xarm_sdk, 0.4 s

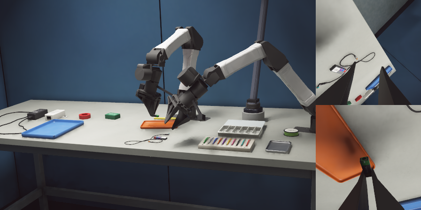R 296 -354 71, 12 -31 -94, 98 16 7, 11. L 467 -158 88, 39 -64 -67, 63 -34 69, 41. Camera 1815 688 527, -81 -54 -22, -54 84 -5
right.set_servo_cartesian([296.5, -354.0, 71.4, 175.6, 18.8, 98.0])
right.set_gripper_position(123)
left.set_servo_cartesian([466.7, -157.9, 87.8, 133.8, 15.9, 45.8])
left.set_gripper_position(459)

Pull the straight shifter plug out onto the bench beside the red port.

right.set_servo_cartesian([250.6, -348.2, 32.7, 177.8, 15.7, 100.1])
right.set_gripper_position(68)
left.set_servo_cartesian([466.6, -157.9, 87.7, 133.7, 15.9, 45.8])
